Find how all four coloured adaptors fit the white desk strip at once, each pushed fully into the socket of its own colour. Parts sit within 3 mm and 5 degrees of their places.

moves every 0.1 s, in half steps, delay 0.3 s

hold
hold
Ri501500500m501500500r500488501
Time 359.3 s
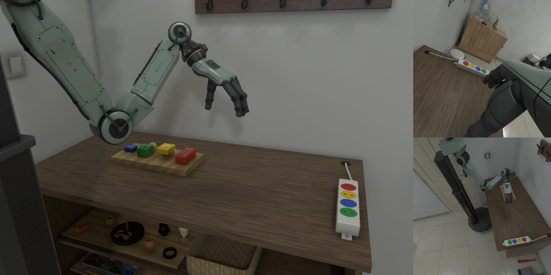C521 R513569499512599506580494441115t519487648i527625649m505626650r484626645e429571468

Ri502500500m502500500r500451492
Ri503500500m502500500r502430465
Rm502500500r503439438
Rr504471444
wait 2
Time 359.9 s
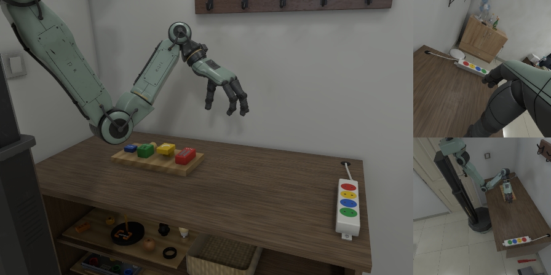C521 R513569499512599506581494441115t519487648i530625649m507626650r484564625e429571468

R498502501500498500500i500499500
R489512510496486506500t500504501i500494501m500496500r500500499
R480522520492472512500t500507501i500491501m500493500
R476524522490466514500t500510501i500489500m500490500
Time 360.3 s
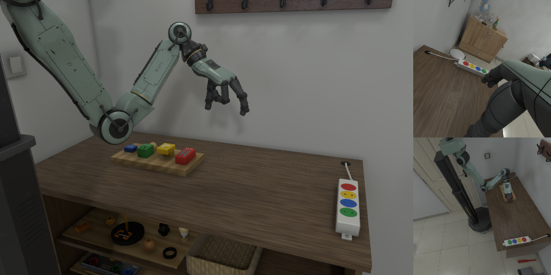C521 R512570499512599506581494441115t519487647i530625649m508626650r487548581e429572468

R475526520490466514500t500510500i500489500m500489500
R475526520492466514500t500510500i500490500m500489500
R473524519492464512500t500511500i500490500m500489500
R473522519493464511500t500511500i500489500m500489500
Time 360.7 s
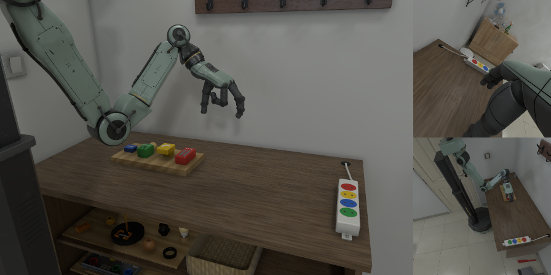C521 R508574503502600501591498460100t520496649i530613650m508617650r487548580e427573467

R473522519493466511500t500511500i501489500m500489500
R472524517493466511500t500511500i501495500m500489500
R472522517493464511500t500503500i500496500m500495500
R472520517493464509500t500503500i500498500m500496500
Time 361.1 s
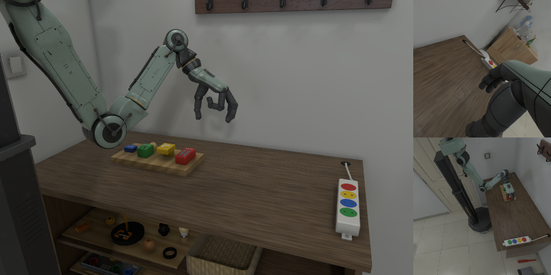C521 R502580506494600494599505486074t520509649i530600650m508603650r487548580e424574465

R471520515493464509500t500503500
R469520516495464508500t500508499i500496499m500495499r500500499
R469520516495464508500t499500500i500499500m500499500r499500500
R471520513495464508500t500501500i500499500m500499500
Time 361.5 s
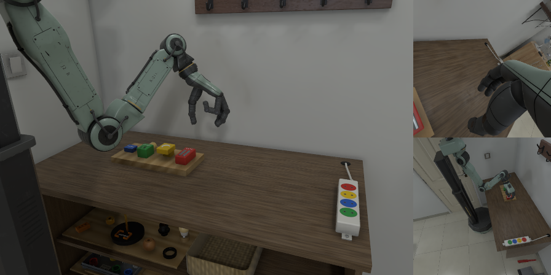C521 R495585510489598485598513513060t520515649i531595650m508595650r487548580e421575463

R471520513496464508500t500498500i500501500m500502500
R470518511496464506500
R470516511496462506500r501500500
R469516514498462505500
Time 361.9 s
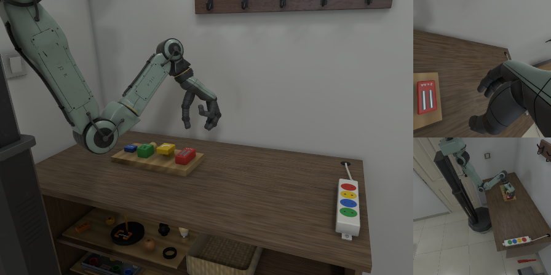C521 R488589513488597477590520539055t519519649i531593650m508593650r486548580e418576461

R469516514498464505500
R470516511498464505500
R469516509500462504500
R469514509500462504500
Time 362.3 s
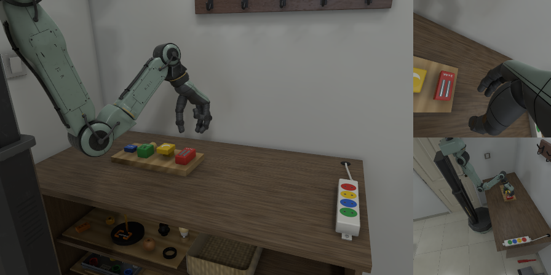C521 R481593516493595471572525565056t519518648i531593650m508594649r487548580e415577459

R469514509500462504500
R470514511501464502500
R468512512501464502500
R467512510501462504500
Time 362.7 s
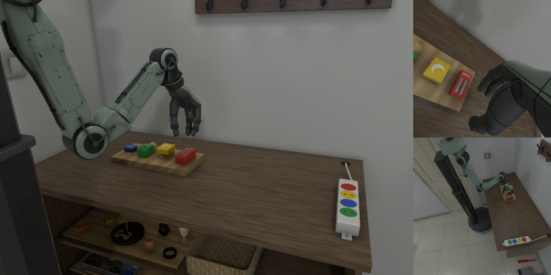C521 R474597518499595468548528583056t519518648i531593650m508594649r487548580e413578457

R469512509503462503500
R469512509504464500500
R467510510504464500500
R467510510504462500500
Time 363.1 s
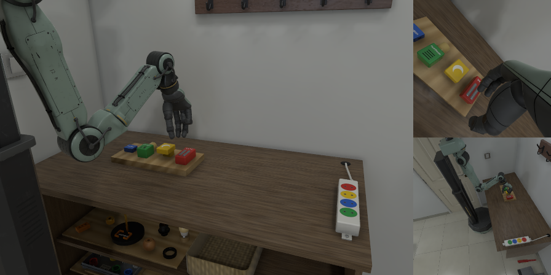C521 R468599520506595470525528593056t519518648i531593650m508594649r487548580e410579454

R469510509506462500500
R467510510506464500500
R467508510506464500500
R467506510508464499500
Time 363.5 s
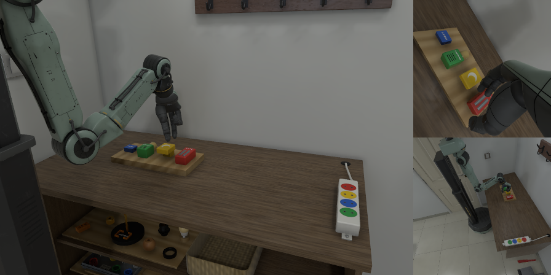C521 R461601523515596476497524597056t519518648i531593650m508594649r487548580e407580452

R467506510510464498500
R466506511510464498500
R466504511510464498500
R466504511512464498500
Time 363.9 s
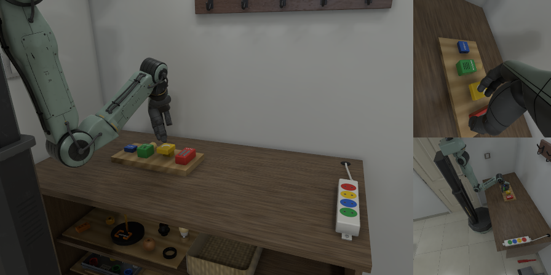C521 R453603526522597489467518593056t519518648i531593650m508594649r487548580e404580449

R466504511512464498500
R466502511514464497500
R466500511514466497500
R463500509516466496500
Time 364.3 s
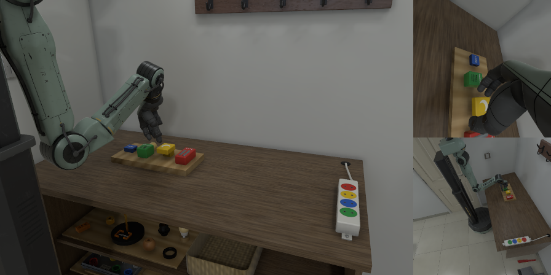C521 R446604529525597504443512581056t519518648i531593650m508594649r487548580e402580446

R463498509516466496500
R463496509518468498500
R463496509518468498500
R463496509518468496500
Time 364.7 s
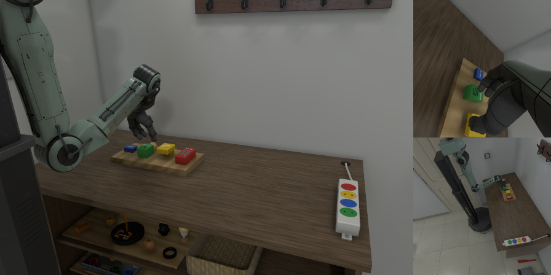C521 R438604532525594522423506564056t519518648i531593650m508594649r487548580e399581443

R465494509518470496500
R479496506512482498500
R492498501504494500500
hold
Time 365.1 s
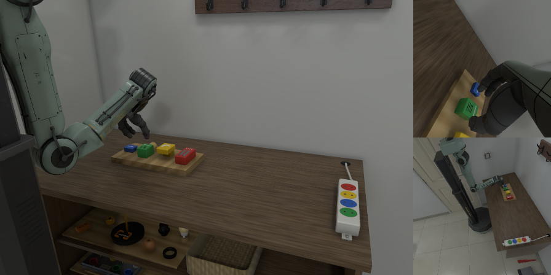C521 R430603534522590538411502546056t519518648i531593650m508594649r487548580e397581441

hold
R503482503
R504462505503500501500
R506444504
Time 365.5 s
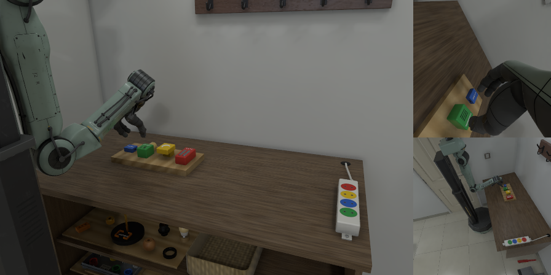C521 R428602535520588543409500541056t519518648i531593650m508594649r487548580e396581440

R508434504
R507430502502500499500
R504434499
R502444495
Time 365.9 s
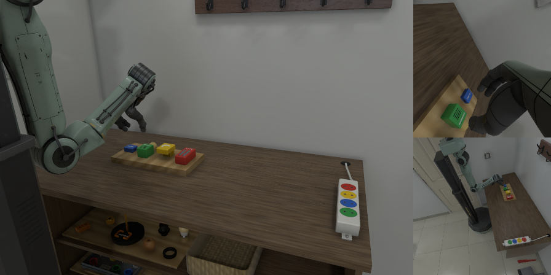C521 R429593536519588544409499541056t520518648i531593650m508594649r487548580e400581445

R502456495
R501474497
hold
hold
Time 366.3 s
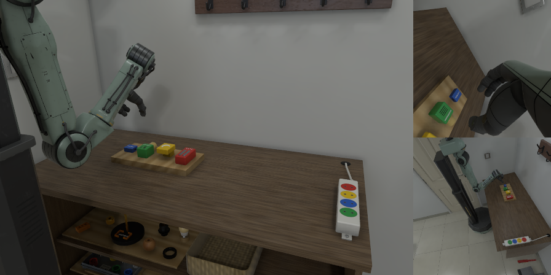C521 R430579535520587545409499541056t520518648i531593650m508594649r487548580e405580451

hold
hold
R500508500e500508500
R500522500e500522500
R500534500e500536500
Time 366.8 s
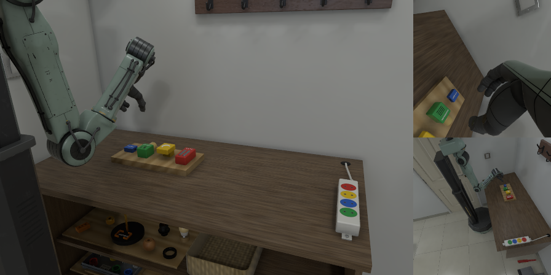C521 R430577535520587545409499541056t520518648i531593650m508594649r487548580e406580451

R500544500e497542497
R500552500e495542493
R500550500e496540495
R500542500e499540498
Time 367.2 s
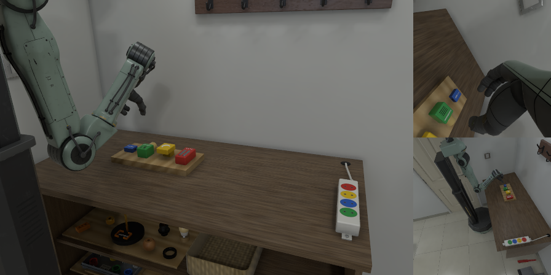C521 R430583535520587545409499541056t520518648i531593650m508594649r487548580e405587451

R500536500e500540500
R500536500e501540502
R500538500e500540500
R500538500e500540500
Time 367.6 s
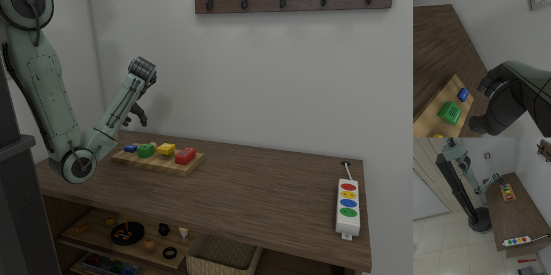C521 R430594535520587545409499541056t520518648i531593650m508594649r487548580e405596450

R500538500e500540500
R500536500e501540502
R500528500e505538507
R500514500e505526507
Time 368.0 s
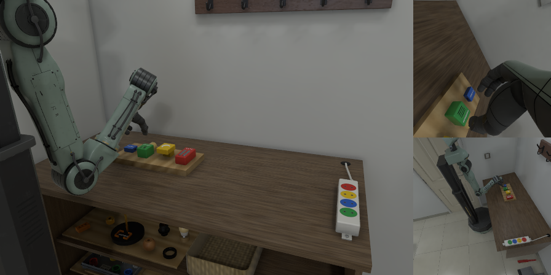C521 R430603535520587545409499541056t520518648i531593650m508594649r487548580e405604450

hold
hold
hold
hold
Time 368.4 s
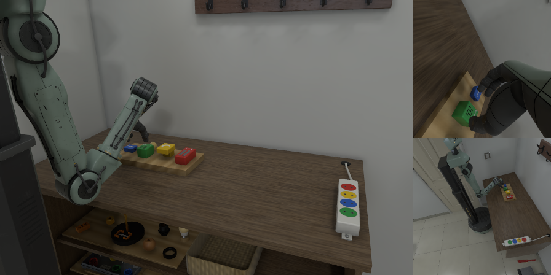C521 R430607535520587545409499541056t520518648i531593650m508594649r487548580e406610451

R505522509501498497500
R509542520
R509546524
R508542523
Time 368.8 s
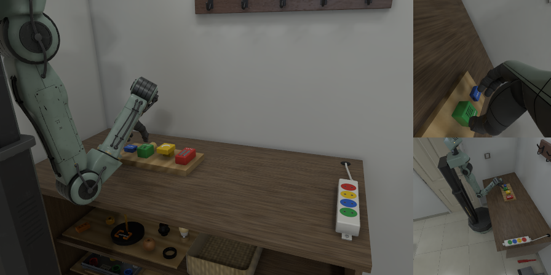C521 R430607535520587545409499541056t519518648i531593650m508594649r487548580e405610451

R509538518
R507532514t500502500i500499500m500499500
R506522511t500505500i500495500m500496500
R503516509
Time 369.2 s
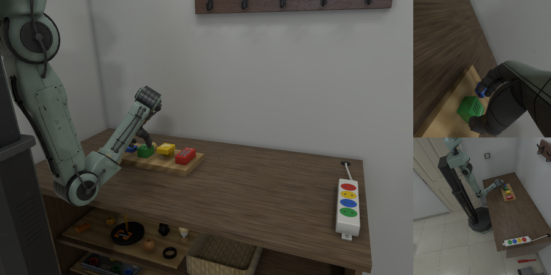C521 R432617541520587545409500540056t520518648i531593650m508594649r487548580e404610450

R502508506t500504500i500496500m500496500
Rt500504500i500496500m500496500
Ri500496500m500496500
Rt500503500i500496500m500496500
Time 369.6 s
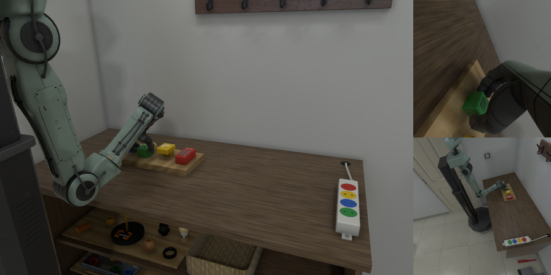C521 R434622543520587545409500541048t520523648i531589650m508590649r487548580e404610450

Rt500498500i500501500m500496500
Rt500501500i499500500m501500500
Rt501518497i499492499m500494498r500500498
R500494500t503535490i498484496m500487495r500500496
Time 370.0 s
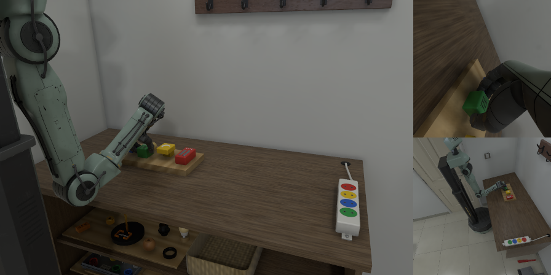C521 R434622543520587545409500541044t520523649i531587650m508586650r487548580e404610450

R500484500t504545484i498478494m499480492
R500472500t504542485r500500496
R500462500t504543484i498476493m499478492r500500497
R500442500r500500497
R500424500r500500497
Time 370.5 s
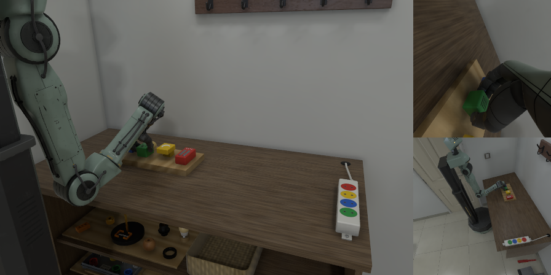C521 R434620543520587545409500541039t520527648i530586650m508586649r487548576e405610451

R500426500
R500440500r500501497
R498466501
Rt505543484r500501497
